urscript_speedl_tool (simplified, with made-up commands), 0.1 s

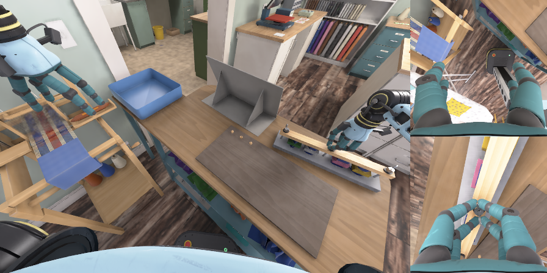R 529 476 329, 0 100 0, -25 0 -97, 0, tips 18 -8 131, 19 5 130, -19 9 131, -19 -4 130. L -325 213 270, 0 100 0, 99 0 -11, 112, tips 19 66 131, 19 -66 131, -19 -66 131, -19 66 131. Base. Camera 577, 0 78 62, 100 0 0

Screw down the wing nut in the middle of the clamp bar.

right: speedl(in_tool([0.000, 0.000, 0.000, 0.00, 0.00, 0.62]), a=5)
right: rq_move(255)
right: set_thumb([0.000, 0.000, 0.000])
right: set_index([0.000, 0.000, 0.000])
right: set_middle([0.000, 0.000, 0.000])
right: set_ring([0.000, 0.000, 0.000])
left: speedl(in_tool([0.000, 0.000, 0.000, 0.00, 0.00, 0.00]), a=5)
left: rq_move(0)
left: set_thumb([0.000, 0.000, 0.000])
left: set_index([0.000, 0.000, 0.000])
left: set_middle([0.000, 0.000, 0.000])
left: set_ring([0.000, 0.000, 0.000])
set_base([0.000, 0.000, 0.00])
